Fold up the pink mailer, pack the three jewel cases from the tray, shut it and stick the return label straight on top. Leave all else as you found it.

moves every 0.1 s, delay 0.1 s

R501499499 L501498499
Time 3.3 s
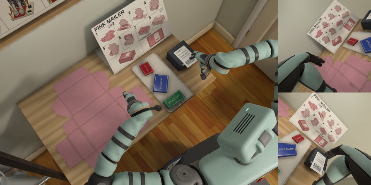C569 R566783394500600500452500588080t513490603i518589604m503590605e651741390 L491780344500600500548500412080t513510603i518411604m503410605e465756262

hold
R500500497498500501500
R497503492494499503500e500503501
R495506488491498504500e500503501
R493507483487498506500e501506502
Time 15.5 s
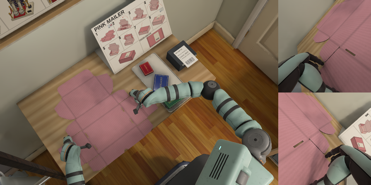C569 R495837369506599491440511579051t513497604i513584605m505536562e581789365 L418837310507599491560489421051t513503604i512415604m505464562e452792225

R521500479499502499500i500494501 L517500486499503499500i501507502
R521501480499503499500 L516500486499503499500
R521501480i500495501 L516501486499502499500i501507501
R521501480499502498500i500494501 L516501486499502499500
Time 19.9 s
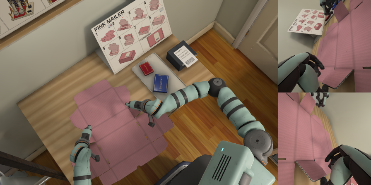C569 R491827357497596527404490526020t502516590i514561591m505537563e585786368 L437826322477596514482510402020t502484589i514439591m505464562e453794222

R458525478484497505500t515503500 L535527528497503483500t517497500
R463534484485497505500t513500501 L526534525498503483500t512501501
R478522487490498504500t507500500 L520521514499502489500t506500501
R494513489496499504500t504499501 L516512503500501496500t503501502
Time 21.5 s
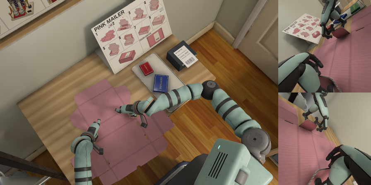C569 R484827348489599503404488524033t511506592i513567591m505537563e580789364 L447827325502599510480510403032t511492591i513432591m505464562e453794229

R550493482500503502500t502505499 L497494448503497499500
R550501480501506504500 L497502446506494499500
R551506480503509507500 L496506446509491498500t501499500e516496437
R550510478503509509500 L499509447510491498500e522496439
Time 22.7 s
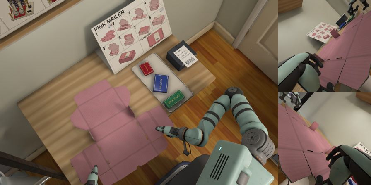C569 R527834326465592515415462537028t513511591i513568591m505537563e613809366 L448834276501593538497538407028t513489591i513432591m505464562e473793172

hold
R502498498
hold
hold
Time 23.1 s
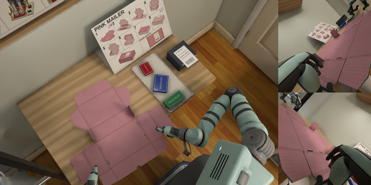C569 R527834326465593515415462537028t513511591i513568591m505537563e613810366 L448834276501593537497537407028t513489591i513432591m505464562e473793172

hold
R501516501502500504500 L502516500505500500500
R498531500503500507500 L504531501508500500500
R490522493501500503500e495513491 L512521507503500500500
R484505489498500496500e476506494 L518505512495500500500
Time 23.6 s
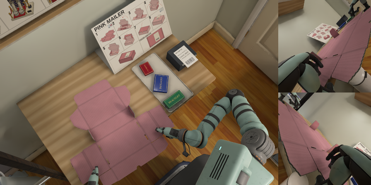C569 R526841326461590517417457537028t513511591i513568591m505537563e616814363 L449841277501590543497543410028t513489591i513432591m505464562e477803172

R488497494494500486500e472496500 L514497510485500500500
R495494499491500478500e473486506 L506494505476500500500
R498491500489500475500e471479507 L502491503472500501500
R498490499488500474500e468476507 L503489503472500501500
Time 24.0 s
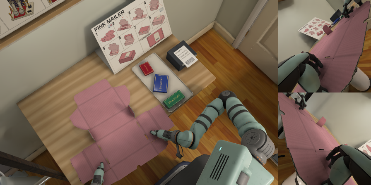C569 R522842323478597510411476539028t512511591i513568591m505537563e605812363 L454842280501597523497523403028t512489591i513432591m505464562e467789178

R496489497489500474500t502500500 L506488503473500501500
R492488494489500475500 L510488505473500501500
R486487490490500479500 L516488509476500501500
R480488486493500484500t502500500 L523488513482500501500
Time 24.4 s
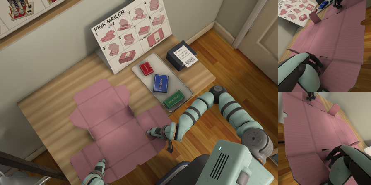C569 R520839322517598493410519540028t512511591i513568591m505537563e590801364 L456839280500598481497481402029t512489591i513432591m505464562e457782193

R474492480496500490500t502500500 L531491517490500500500
R471496477499500498500t502500500 L537496519498500500500
R474502477504500509500 L536503516509500500500t501500499
R479506479508500518500 L532507511519500499500e508524487
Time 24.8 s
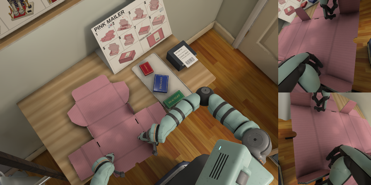C569 R509836313532594486414535537029t513511591i513568591m505537563e573794358 L467836286499594466498466406029t513489591i513432591m505464562e453784208

R486507482510500524500 L525507506525500499500e514527472
R492507487510500525500t501501499 L517507503526500499500
R497504493506500516500 L509504501516501499500
R502498499502500507500t500501499 L503498500506501500500
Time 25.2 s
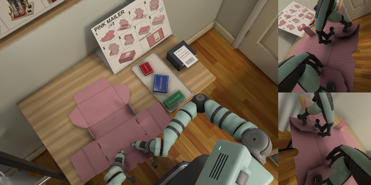C569 R501839306502600499408502540028t514511591i513568591m505537563e571802353 L478839291500600498498498400028t513489590i513432591m505463562e458794198

R508483505501500504500t499500500 L495483498503500500500
R513468508502500504500 L489468494504500500500
R515462509502499504500t499499500 L487463492504501500500
R512464509502497503500t499499500 L488464493504503500500
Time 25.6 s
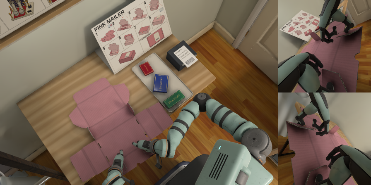C569 R503833308494600502408493540027t514512590i513568591m505537563e574801355 L476832290500600506497506400028t514489590i513432591m505463562e458788193

R498469506501490502500 L497469505503510500500
R485475502500485501500 L506475515501515499500t499500500
R488485501500489501500 L506485513500511499500
R497494501
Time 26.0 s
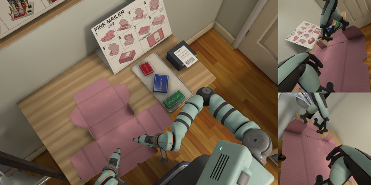C569 R502819310490599503404490527028t513511590i513568591m505537563e575794360 L474819292502599510483510402028t513489590i513432591m505463562e457779193

hold
hold
hold
R501499500
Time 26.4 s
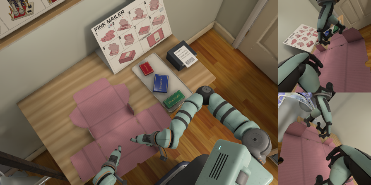C569 R501818310489599502403489523028t513511590i513568591m505537563e575793360 L474818293502599510480510403028t513489590i513432591m505463562e456779194

R500500501
hold
R501499500
hold
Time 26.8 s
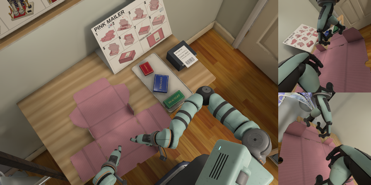C569 R500818310489599502403489523028t513511590i513568591m505537563e575794360 L474818293503599510480510403028t513489590i513432591m505463562e456779194

hold
Lt501501501i500499502m500500501
Lt501504507i500495508m500499510
Lt502510512i502487513m499492527
Lt499517512i503484511m498468539
Lt500517506i504488505m499450531
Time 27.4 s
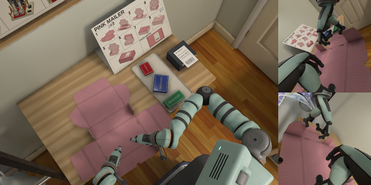C569 R500818310489599502403489523028t513511590i513568591m505537563e575794360 L474818293503599510480510403036t514493597i513425600m505463574e456779194

Lt500511501i504495501m499456515
Lt499505499i502497499m500477502
Lm500490499
Lm500496500
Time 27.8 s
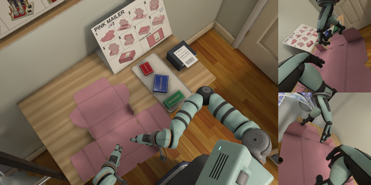C569 R501818310489599502403489523028t513511590i513568591m505537563e575794360 L474818293503599510480510403080t514509604i518413605m503414606e456779194

Lt500501500
Rt500500501i500501502
Rt501496506i500505508m500501509
Rt502490512i502513513m499509527
Rt500483512i503516510m498532539
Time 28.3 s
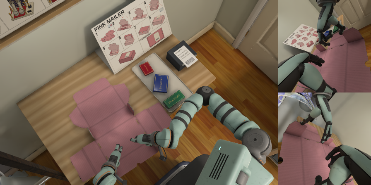C569 R501818310489599502403489523032t514509594i513572597m505537568e575794360 L474818293503599510480510403080t513511603i518411604m503410605e456779194

Rt500483507i504512505m499550532
Rt500489501i504506501m500538516
Rt499495499i502503499m500522501
Rm500510499
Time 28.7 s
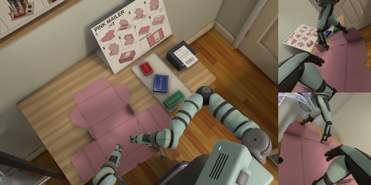C569 R501818310489599502403489523080t514491604i517588605m504582606e575794360 L474818293503599510480510403080t513511603i518411604m503410605e456779194

hold
Rm500504500
hold
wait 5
R505495492502500506500 L492498519496508502500
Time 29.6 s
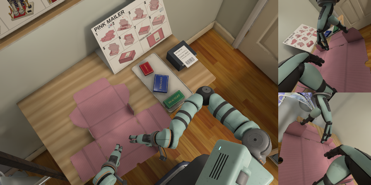C569 R501818310489599502403489523080t513490603i517585605m504589605e575794360 L474818293503599510480510403080t513511603i518411604m503410605e456779194

R508492485503499512500 L482498538492516504500
R507491483503498514500 L481498545491518504500
R507491483503499515500 L482498544491518505500
R508495481503499516500 L484500538492517505500
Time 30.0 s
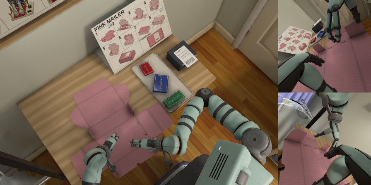C569 R502815304472596506406472521080t513490603i517585605m504589605e575797359 L466818308499600498459498409080t513511603i518411604m503410605e452785214

R507501481504499517500 L487504531494514504500
R505513481505499520500 L492513520496508503500
R503524482505499522500 L497522509498503502500
R502529484504498521500e511519494 L499525503500501501500
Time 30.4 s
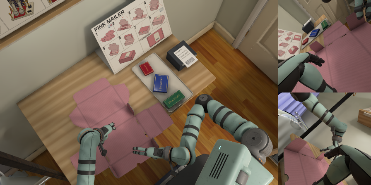C569 R503819297446584512418445518080t513490603i517586605m504589605e577806354 L461823320494599490444488418080t513511603i518411604m503410605e452787234

R501528487503498518500e508514495 L501525500
R501524493502499512500e506510496 L501521499
R501519499501499506500 L501517500
R501517501501500503500 L502514500
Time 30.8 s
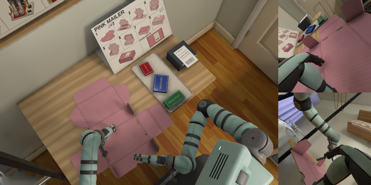C569 R503830292429569514433427513080t513490603i517586605m504589605e580814351 L460834320493599490443488419080t513511603i518411604m503410605e454793235

R502515502 L502513499
R501508501500500501500 L501510499
R500502501
Lm501499501
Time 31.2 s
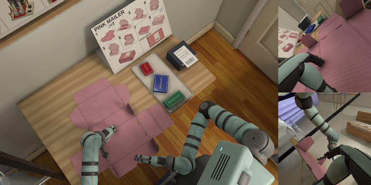C569 R503835292427567514435425513080t513490603i517586605m504589605e582816351 L461836320494600493443491418080t513511603i518411604m502411604e454796235

hold
Lm501498502
hold
R500498501
hold
R500498501 L501508499
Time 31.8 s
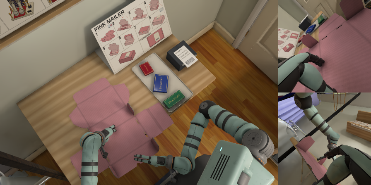C569 R503835293427567514434426513080t513490603i517586605m504589605e582816351 L461837321494600494443492418080t513511603i518411604m504411604e454796234

hold
Lm500497502
hold
hold
Lm500496502
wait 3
R492498514e498488509 Lm501495501
R486495524e497479515
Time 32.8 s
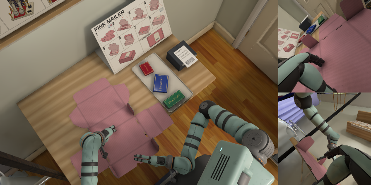C569 R503835293427567514434426513080t513490603i517587605m504589605e582816351 L461836321494600494443492418080t513511603i518411604m503411606e454796234

R490485518500501498500 Lm501495500
R494474510499502496500
R490473510498503490500t495506502
R486478514497504483500t494508502e485477505
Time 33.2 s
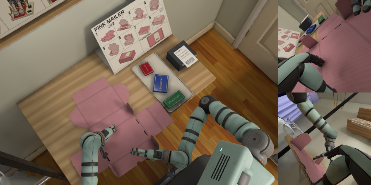C569 R499829299430570514432428515080t517484601i517587605m504589605e581809355 L460836321494600494444492418080t513511603i518411604m502410606e454796234

R483484516496503478500t493510503
R482489517495502476500t492512503 Lm504501501
R482494518494502476500t490512503 Li502502501m508503502
R483498519494502476500t489514503e484469501 Lm509506502
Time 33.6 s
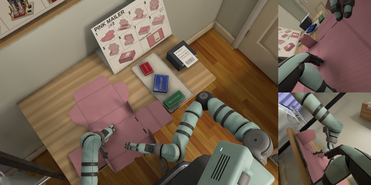C569 R494823304456589511414455523080t519483601i517587605m504590605e574799357 L460836321494600494444492417080t513511603i516408603m497404604e454796234

R485502517494502476500t490512503e484471498 Li502503501m510507502
R490504513493503476500t494511502 Lm510508503
R496506509492505477500t497509502 Li500501500m510510503
R501509506491507478500 Lm510511503
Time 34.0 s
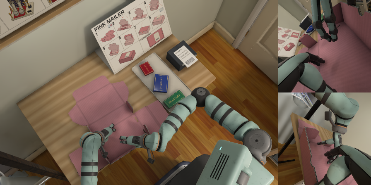C569 R489825311492600502405492530080t508491603i517588605m504590605e567787356 L460837321494600494444492417080t513511603i519412604m499404603e454796234

R504510505491508478500t501506501 Li499499500m509512503
R505510504491508478500t502505501 Lm509513503
R505510503492507480500t502504501 Lm508514503
R505510501493504483500t501504501 Lm507515504
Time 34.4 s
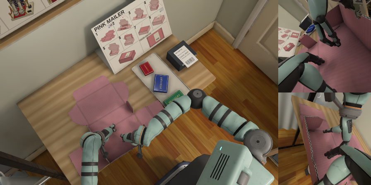C569 R491829312525596488413528540080t510494604i517588605m504590605e562782352 L460837321494600494444492417080t513511603i518411604m503405604e454796234

R504510499493501486500t500505501 Lm506515504
R504509498494500488500t499505500 Lm505516504
R503506499497500493500t498504500 Lm504516503
Lm504516503
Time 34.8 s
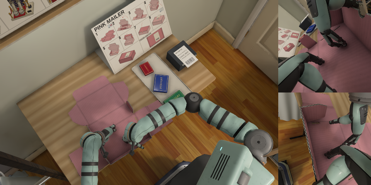C569 R493831311545586477423551539080t513492603i517588605m504590604e557781347 L461837321494600494444492417080t513511603i518411604m505407604e455796234

Lm503517503
Rm499500502
hold
L500505496496499501500t500493501i500503501m500512502
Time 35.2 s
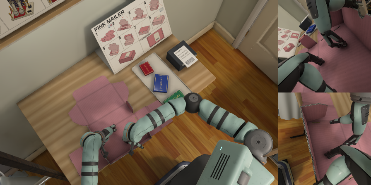C569 R493832311545586477423551539080t513493603i517588605m504589604e557781347 L461837321494600494444492418080t513511603i518411604m505408605e455796234

Rm499501502 L498495495501491497500i500505501m499509501
L496483494505483493500t500494501m498508501e498501481
Rm499502502 L496474496508480491500i500505500m498503499
Rm500502502 L497474497508480489500t500494501i500503501m499500500
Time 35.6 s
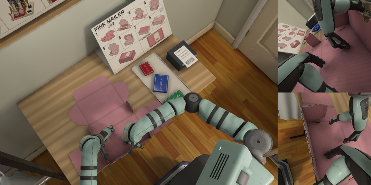C569 R492832311545586477423550539080t513493603i517588605m503588605e557781347 L460833320501600498456499410075t513504604i518416605m505417606e454797229

Rt500502500m500503502 L498479498507480486500t500499500i500502500m499501500
L498484499506480485500
L497486499505481483500m500501500
Rt500501501m500503501 L497487499505482482500
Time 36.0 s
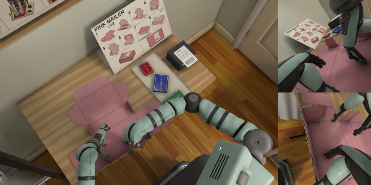C569 R492831311545587478423550539080t513494603i517588605m503588606e557781347 L459824319519597513487515402070t513501605i518419606m503417606e454796220

L498488498505482483500t500501500
Rm500504500 L499488498505482483500
L498488499505482482500
L498488500505482482500
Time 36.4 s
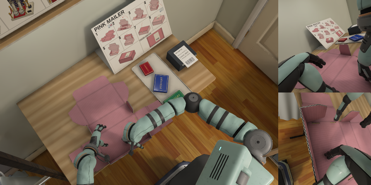C569 R492831311545587478423550539080t513492603i517588605m503588606e557781347 L458819319539588528520522405072t513503605i518419605m504418605e454796213

Rm500504500 L497490501504482482500
Rt499503500 L495492503503484481500
Rm500505500 L491495507502486479500
L488498510501488478500
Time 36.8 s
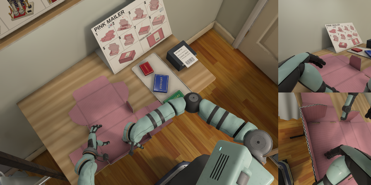C569 R492831311545586477423550540080t514492603i517588605m503589605e557781347 L457814320552572546551517415072t513503605i518419605m504418605e455796208

L487499513501490477500
L486500515501491476500
L485501515501491476500
L485501515500490477500
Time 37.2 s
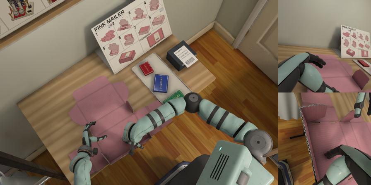C569 R492831311545587478423550540080t514493603i517588605m503589605e557781347 L451813325566550556566496425072t513503605i518419605m504418605e456799213

L485500515500490477500
Rm500506500 L486504513500491478500
L488517506498494483500
Rt498502500 L490525500496496489500
